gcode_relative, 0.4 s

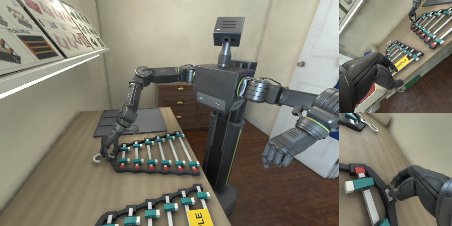R 663 -125 33, 13 2 -99, 98 13 13, 14, tips 12 26 105, 20 54 106, 5 53 106, -8 34 56, -18 33 50. L 381 414 223, 0 0 -100, -86 50 0, 14, tips 12 -21 105, 13 -58 105, 6 -36 62, -8 -34 55, -18 -33 50. Base. Camera 823 478 523, -59 -69 -42, -77 63 4

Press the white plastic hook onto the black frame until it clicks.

T1 G91 G1 X0.9 Y0.3 Z13.9 A0.0 B0.0 C0.0 S24.5
T1 M100 (thumb) -0.8 1.8 -0.8
T2 G91 G1 X0.3 Y0.1 Z-0.2
